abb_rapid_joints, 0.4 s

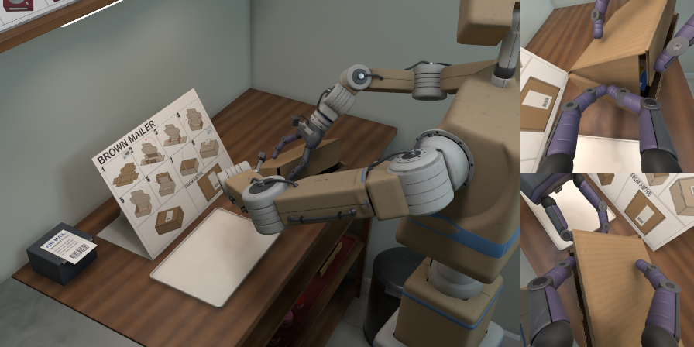R joints 60 12 -60 68 -55 -22 146, 528 -3 128, 35 56 -76, 88 -47 5, 89, tips 0 -54 146, 0 51 147. L joints 63 23 -86 57 -28 19 134, 543 60 92, 29 -77 -57, -95 -28 -12, 0, tips 0 7 142, 0 -6 146. Torso joints 607. Base. Camera -279 1060 1058, 52 -62 -58, -77 -64 0
T_ROB_R: MoveAbsJ [60.4,12.0,-60.2,68.0,-54.8,-22.0,145.8], vmax, fine, tool0;
T_ROB_R: g_MoveTo 88.9;
T_ROB_R: Set_thumb [0.0,-54.0,146.0];
T_ROB_R: Set_index [0.0,51.5,146.6];
T_ROB_L: MoveAbsJ [63.5,22.7,-85.5,57.2,-27.8,18.8,134.1], vmax, fine, tool0;
T_ROB_L: g_MoveTo 0.0;
T_ROB_L: Set_thumb [0.0,7.5,142.0];
T_ROB_L: Set_index [0.0,-6.3,145.6];
Set_torso [607.2];
Set_base [0.0,0.0,0.0];

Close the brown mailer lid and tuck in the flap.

T_ROB_R: MoveAbsJ [60.5,11.8,-59.9,66.8,-54.6,-21.2,145.5], vmax, fine, tool0;
T_ROB_R: g_MoveTo 71.3;
T_ROB_R: Set_thumb [0.0,-43.9,146.2];
T_ROB_R: Set_index [0.0,50.9,146.5];
T_ROB_L: MoveAbsJ [63.3,22.7,-85.7,57.0,-28.0,18.7,134.0], vmax, fine, tool0;
T_ROB_L: Set_thumb [0.0,-8.3,131.9];
T_ROB_L: Set_index [0.0,26.1,121.8];
Set_base [0.0,0.1,0.0];
